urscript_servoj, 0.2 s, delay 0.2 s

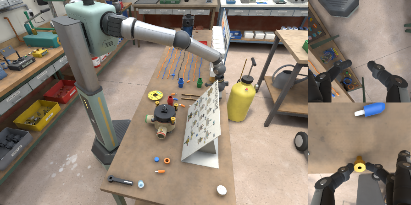R joints 74 60 -120 43 -45 17 52, 494 -717 40, 10 -14 -98, 83 56 0, 20, tips 0 -20 145, 23 85 142, 0 18 146, -23 83 143. L joints 122 56 -123 120 -77 12 61, 455 301 286, 0 1 -100, -1 100 1, 32, tips 0 26 145, 23 -103 129, 0 -24 147, -23 -100 131. Torso joints 819. Base. Camera -506 -1080 857, 52 55 -65, 69 -72 -5
servoj([1.3001, 1.0526, -2.0970, 0.7442, -0.7803, 0.2937, 0.8994]) # right
rq_move(214) # right
set_thumb([0.000, -0.020, 0.145]) # right
set_index([0.023, 0.085, 0.142]) # right
set_middle([0.000, 0.018, 0.146]) # right
set_ring([-0.023, 0.083, 0.143]) # right
servoj([2.1223, 0.9749, -2.1393, 2.0949, -1.3382, 0.2015, 1.0634]) # left
rq_move(190) # left
set_thumb([0.000, 0.026, 0.145]) # left
set_index([0.023, -0.103, 0.129]) # left
set_middle([0.000, -0.024, 0.147]) # left
set_ring([-0.023, -0.100, 0.131]) # left
set_torso([0.819])
set_base([0.000, 0.000, 0.0000])

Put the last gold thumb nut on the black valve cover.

servoj([1.4099, 1.1263, -2.0877, 0.8532, -0.8701, 0.2295, 0.8659]) # right
rq_move(244) # right
set_thumb([0.000, -0.006, 0.140]) # right
set_index([0.023, 0.089, 0.140]) # right
set_middle([0.000, 0.000, 0.138]) # right
set_ring([-0.023, 0.078, 0.145]) # right
rq_move(189) # left
set_middle([0.000, -0.024, 0.146]) # left
set_ring([-0.023, -0.103, 0.128]) # left
